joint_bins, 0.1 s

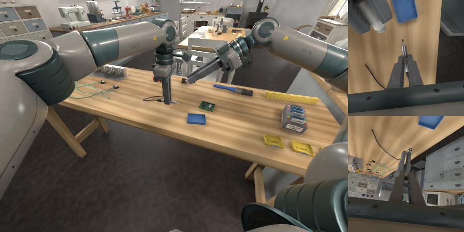R joints 107 79 -88 114 -52 58 -35, 548 -301 179, 34 74 -58, -92 40 -3, 11. L joints 105 -14 -92 58 -73 92 -57, 592 -219 73, -2 -3 -100, -77 64 0, 10. Torso joints 547. Camera 132 -38 419, 68 -31 -66, -42 -91 0

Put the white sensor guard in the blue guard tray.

125 133 127 133 126 127 127 0 128 128 128 129 128 127 129 0 128
